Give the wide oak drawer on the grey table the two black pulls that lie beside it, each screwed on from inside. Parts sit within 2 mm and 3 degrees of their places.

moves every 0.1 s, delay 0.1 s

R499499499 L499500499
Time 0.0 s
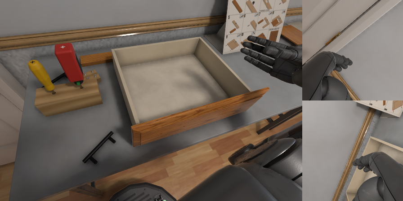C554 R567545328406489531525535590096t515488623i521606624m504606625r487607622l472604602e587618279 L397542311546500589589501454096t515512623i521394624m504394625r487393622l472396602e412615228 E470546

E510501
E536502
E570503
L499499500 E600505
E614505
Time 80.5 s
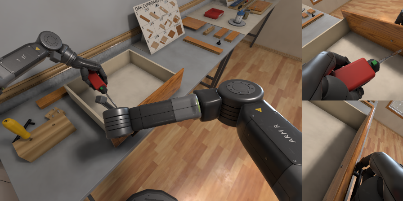C550 R487626327490599514567496575059t515494625i515590626m507545563r490543556l478541551e553571307 L439610364513596475410501457015t521468623i524426626m505451612r490463602l479460600e386563295 E505548

L465470496518508506500
L465471495518509507500
L465472495518509506500
L466472495518508506500
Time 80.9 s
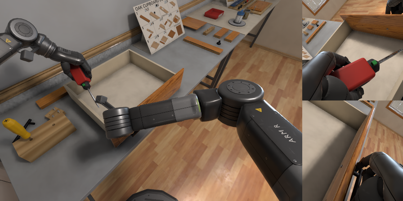C550 R487626327490599514567496575059t515494625i515590626m507545563r490543556l478541551e553571307 L424598363502600500405502469015t521468623i524426626m505451612r490463602l479460600e377557284 E505548

L466474495518508505500
L467474494518507505500
L468476492518507505500
L472477489519507505500
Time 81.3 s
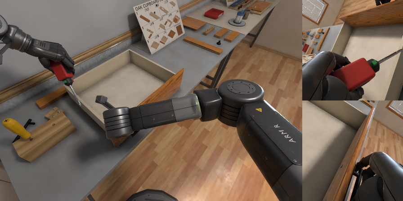C550 R487626327490599514567496575059t515494625i515590626m507545563r490543556l478541551e553571307 L411589362497597524402502479015t521468623i524426626m505451612r490463602l479460600e371555274 E505548

L477483486519508504500
L484489482518508503500
L487496480517509504500
L487498480516510506500
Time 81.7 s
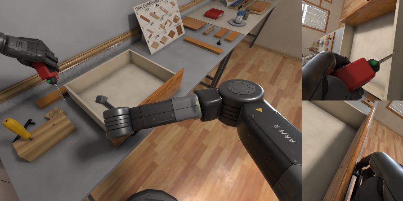C550 R488626327490599514567496575059t515494625i515590626m507545563r490543556l478541551e553571308 L402583358495588547401500489015t521468623i524426626m505451612r490463602l479460600e365553261 E505548

L486500482516511507500
L484501484515511508500
L483504485515511508500
L483505486515511508500
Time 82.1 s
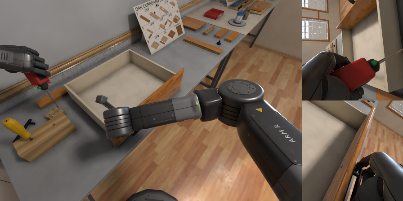C550 R488626327490599514567496575059t516494625i515590626m507545563r490543556l478541551e553571308 L396584353495576565400492502015t521468623i524426626m505451612r490463602l479460600e363550249 E505548

L483510486515511508500
L484515488514511508500
L487520490512509507500
L492522494509506505500
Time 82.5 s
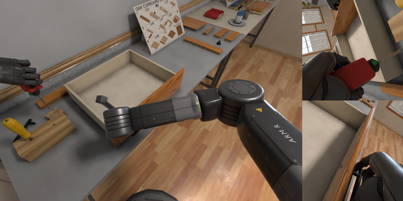C550 R488626327490599514567496575058t516494625i515590626m507545563r490543556l478541551e553571308 L390588349498562579403480513015t521468623i524426626m505451612r490463602l479460600e362547240 E505548

L497518496505503503500
hold
L501501499
hold
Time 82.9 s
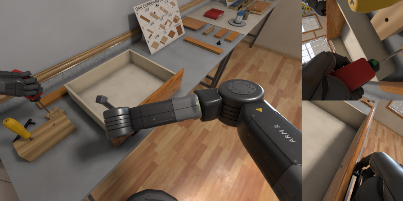C550 R488626327490599514567496575058t516494625i515590626m507545563r490543556l478541551e553571308 L388594348499556583404476516015t521468623i524426626m505451612r490463602l479460600e362547239 E505548

L501498499500501500500
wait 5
L501498500
L501498501
hold
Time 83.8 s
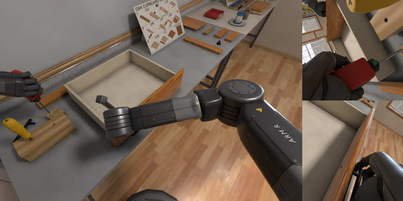C550 R488626327490599514567496575058t516494625i515590626m507545563r490543556l478541551e553571308 L388594348500556583404476516015t521468623i524426626m505451612r490463602l479460600e362547239 E505548

hold
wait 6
L501504500
L502509501501499501500
L502511501
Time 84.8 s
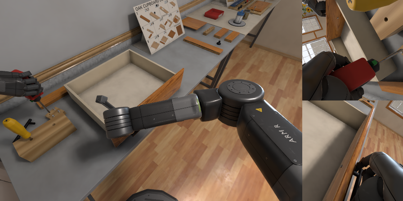C550 R488626327490599514567496575058t516494625i515590626m507545563r490543556l478541551e553571308 L388594348500556583404476516015t521468623i524426626m505451612r490463602l479460600e362547239 E505548

L502508500
L501506499
L501506499
L501506499
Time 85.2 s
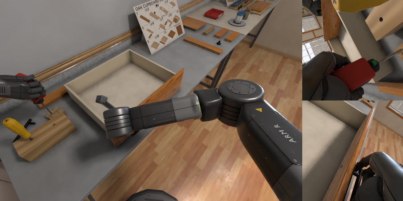C550 R488626327490599514567496575058t516494625i515590626m507545563r490543556l478541551e553571308 L388599349499555583404475515015t521468623i524426626m505451612r490463602l479460600e362548240 E505548

L501505499
L501504499
hold
hold
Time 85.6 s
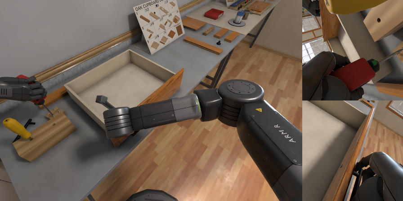C550 R487626327490599514567496575058t516494625i515590626m507545563r490543556l478541551e553571308 L388600349499555584404475515015t521468623i524426626m505451612r490463602l478460600e362548240 E505548

L501502500
L501494500
L501486500
L501477500
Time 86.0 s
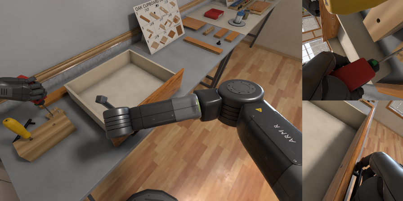C550 R487626327490599514567496575058t516495625i515591626m507545563r490543556l478541551e553571308 L388600349499556583404475515015t521468623i524426626m505451612r490463602l479460600e362548240 E505548

L502473499
L502472499
L502475499
L501482499
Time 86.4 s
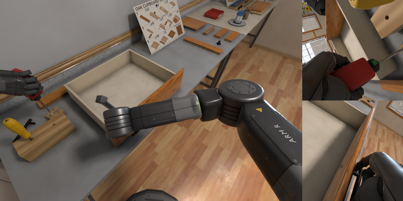C550 R488626327490599514567496575058t516495625i515591626m507545563r490543556l478541551e553571308 L388591349499555583404475515015t521468623i524426626m505451612r490463602l479460600e362547239 E505548

hold
hold
hold
L501488500498500498500
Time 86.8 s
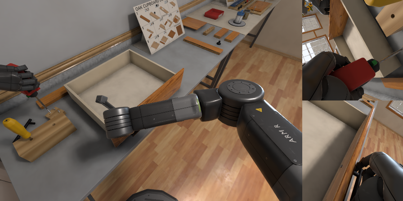C550 R488626327490599514567496575058t516495625i515591626m507545563r490543556l478541551e553571308 L388588349499555583404475515015t521468623i524426626m505451612r490463602l479460600e362546238 E505548

L501477500497500496500
L501468501495500491500
Rt500522502i502476499 L501469501493500486500
L503475502492500481500
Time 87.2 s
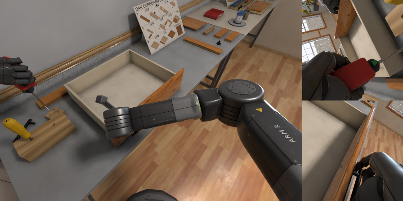C550 R488626327490599514567496575058t516495625i515591626m507545563r490543556l478541551e553571308 L389579349505560580402486516015t521468623i524426626m505451612r490463602l479460600e362547241 E505548

L505485504492500480500
L507493506492499479500
L510498507492498480500
L514502509492497480500
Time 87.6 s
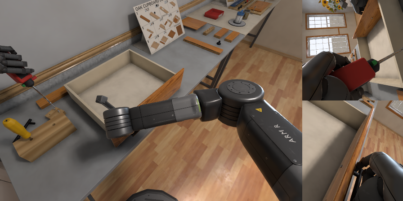C550 R488626327490599514567496574058t515494625i515590626m507545563r490543556l478541551e553571308 L391576350519564574402511516015t521468623i524426626m505451612r490463602l479460600e363549244 E505548

L518505511491496481500
L524509515490495481500
L530512518489495482500
L537515522487495484500
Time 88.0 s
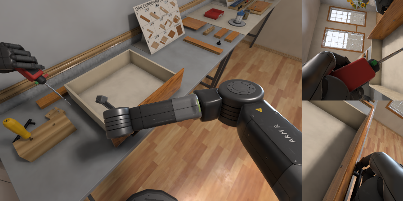C550 R488626327490599514567496574058t515495625i515590626m507545563r490543556l478541551e553571308 L400580356533566567408540507015t521468623i524426626m505451612r490463602l479460600e364552252 E505548

L541516525485495486500e507510531
L546518527483494488500e509509533
L548518527482494490500
L547520525480495493500
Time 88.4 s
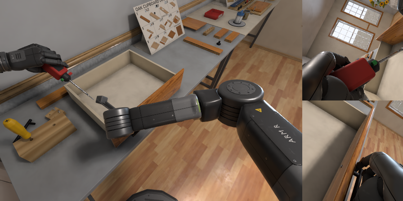C550 R488626327490599514567496574058t515494625i515590626m507545563r490543556l478541551e553571308 L416587366541573555416554490015t521468623i524426626m505451612r490463602l479460600e367556264 E505548

L545520523480495495500
L541520520479495498500
L537520517479495499500
L531519512479496501500
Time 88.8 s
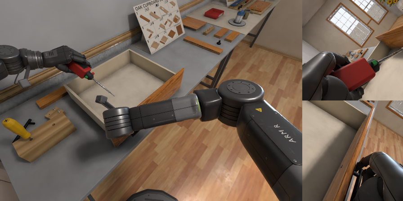C550 R488626327490599514567496574058t515494625i515590626m507545563r490543556l478541551e553571307 L432596373542583536420553471015t521468623i524426626m505451612r490463602l479460600e373559278 E505548

L525520508479496502500
L519519503479496503500
L515518499479496504500
Rt501523503i501478500 L510517495479497505500
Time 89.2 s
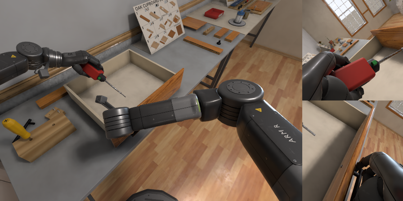C550 R487626327490599514567496574058t515494625i515590626m507545563r490543556l478541551e553571307 L439605375538591513421540454015t521468623i524426626m505451612r490463602l479460600e379557287 E505548

L506517493479498505500
L502518490479499505500
L500519488479499506500
L498520485479500506500
